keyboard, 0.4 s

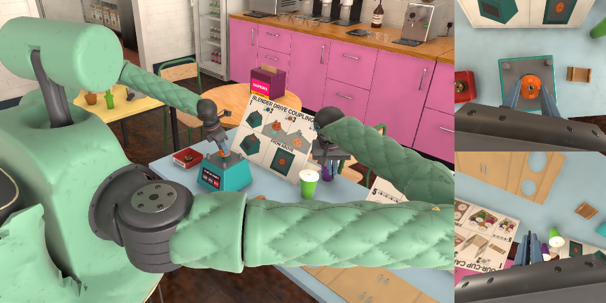R 329 656 973, 23 95 23, -95 16 27, 4. L -26 775 1314, 30 94 15, 46 0 -89, 37. Base. Camera 946, -1 51 86, 100 1 0

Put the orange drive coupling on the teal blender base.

R> x4 L> f11 x9
